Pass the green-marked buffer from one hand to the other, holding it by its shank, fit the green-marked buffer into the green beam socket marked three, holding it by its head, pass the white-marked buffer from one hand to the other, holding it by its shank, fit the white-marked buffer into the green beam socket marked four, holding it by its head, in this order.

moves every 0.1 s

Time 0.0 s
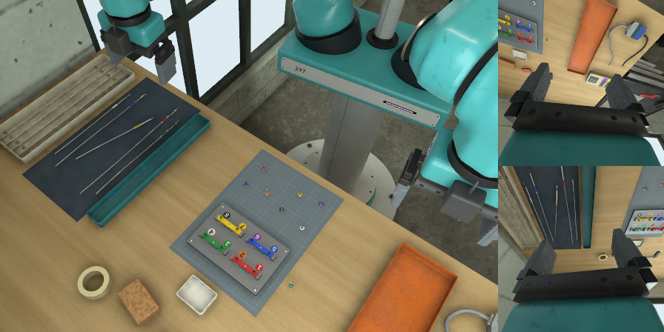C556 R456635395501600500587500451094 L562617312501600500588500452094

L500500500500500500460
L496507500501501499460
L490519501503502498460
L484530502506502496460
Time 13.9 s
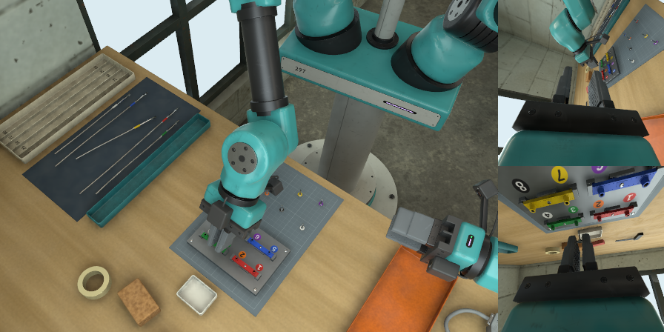C556 R489678329469586460577499437008 L559649325411501545511598519030

R498504501501500500500
R498505501
R500505500
R500504500
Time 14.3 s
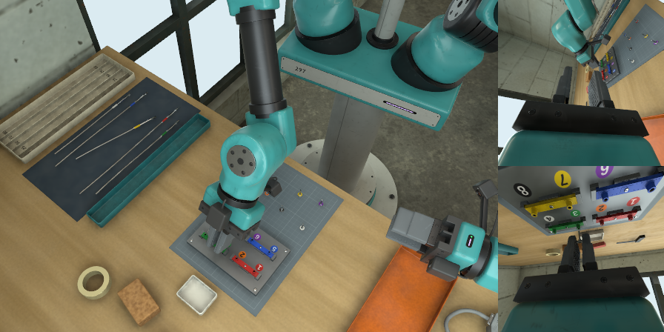C556 R489680330468587461577500437008 L559649325411501545511598519030

R500503500
R500503500
R500504500
R500504500
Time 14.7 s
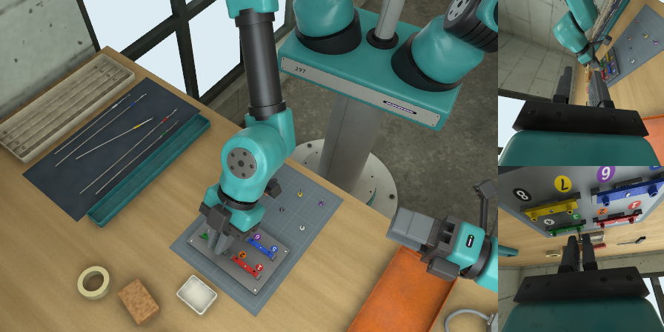C556 R488682330468587461577500436008 L559649325411501545511598519030

R500505500
R500504500
hold
hold
R500503500
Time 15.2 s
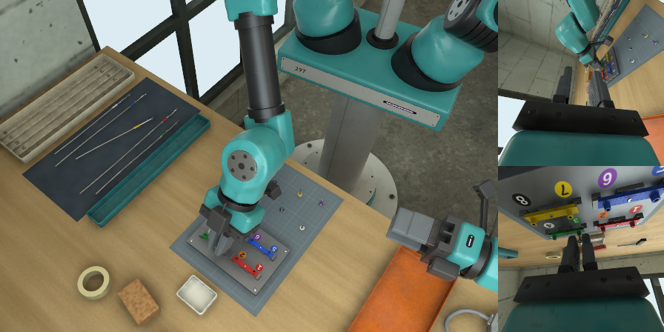C556 R488683330468587461577500437008 L559649325411501545511598519030

R500505500
R500506500
R500505500
R500503500
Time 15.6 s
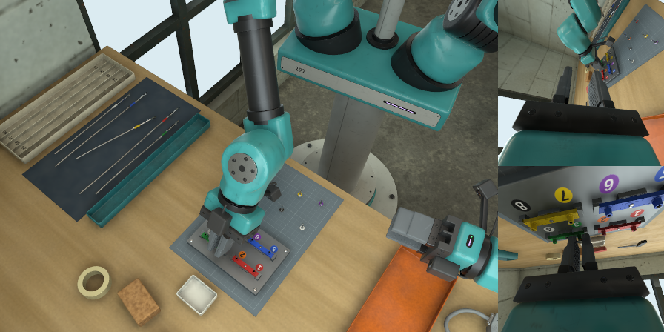C556 R488685330468586461577500437008 L559649325411501545511598519030

hold
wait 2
R500501500500500500512
hold
hold
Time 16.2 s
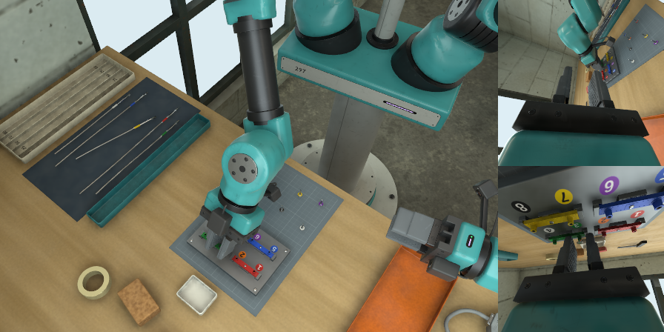C556 R488685330468586461577500437020 L559649325411501545511598519030

R500500500
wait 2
R501484500
R502470501501500499506
R508473504506499496500
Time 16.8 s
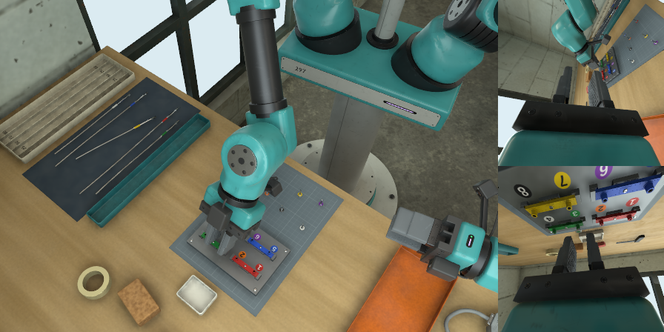C556 R489678330469587461577499437021 L559649325411501545511598519030

R515484506511498493500
R520493507514498491500
R523499509516497490500
R524502510516497490500
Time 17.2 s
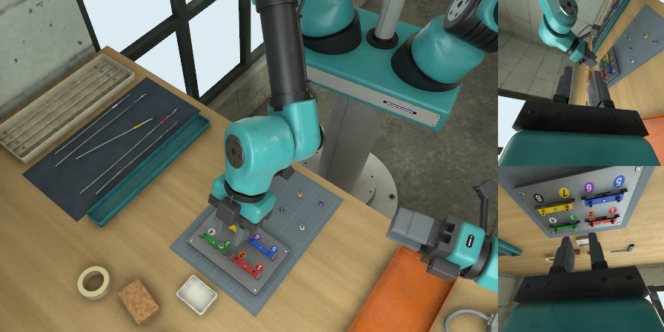C556 R497674333482596478580501440026 L559649325411501545511598519030

R524501510516497490500
R525502509516497489500
R525501509517497489500
R524501510517497489500
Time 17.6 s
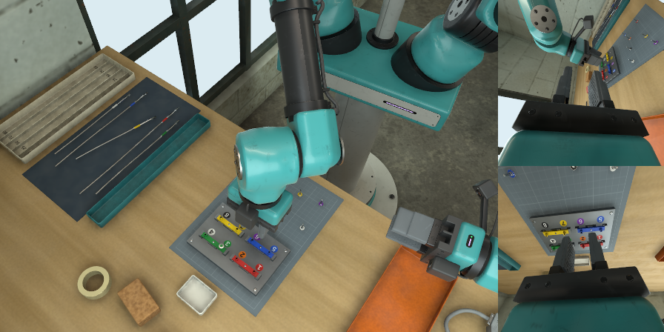C556 R508674338498600501583502444026 L559649325411501545511598519030

R524501510516497489500
R523501510516497490500
R523500510517497490500
R525504510516497490500
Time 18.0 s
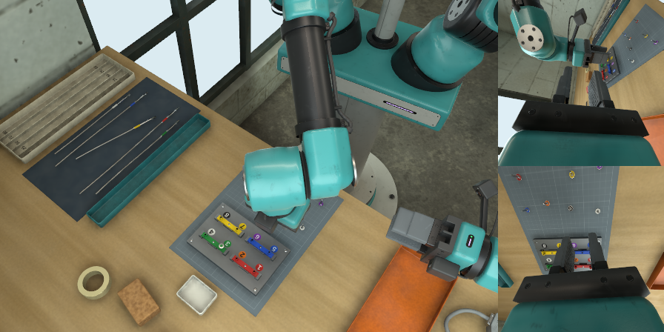C556 R518674342513596525586502448026 L559649325411501545511598519030

R527510511515497490500
R525515510513498492500
R519517507508499495500
R512512504504500497500
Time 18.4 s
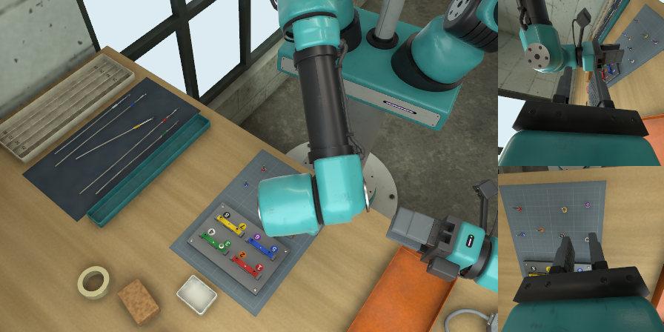C556 R529680346523588542588501452026 L559649325411501545511598519030

R504504502
hold
hold
R501507499
